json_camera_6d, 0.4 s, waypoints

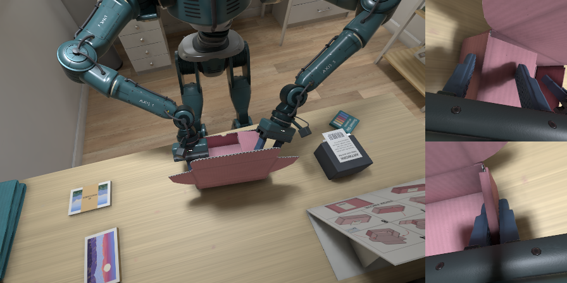R -57 113 702, 13 89 43, -99 15 -1, 9. L 163 51 666, -33 88 33, -87 -15 -47, 53. Base. Camera 697, -7 -50 -86
{"right": {"position": [-0.057, 0.113, 0.702], "rotation": [0.076, 0.421, -0.904, -0.988, 0.151, -0.013], "gripper": 0.009}, "left": {"position": [0.163, 0.051, 0.666], "rotation": [0.366, 0.447, -0.817, -0.869, -0.151, -0.472], "gripper": 0.053}, "base": [0.000, 0.000, 0.000]}

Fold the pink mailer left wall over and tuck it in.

{"right": {"position": [-0.056, 0.125, 0.721], "rotation": [0.073, 0.426, -0.902, -0.988, 0.156, -0.006], "gripper": 0.008}, "left": {"position": [0.163, 0.053, 0.666], "rotation": [0.364, 0.449, -0.816, -0.870, -0.150, -0.470], "gripper": 0.053}, "base": [0.000, 0.000, 0.000]}
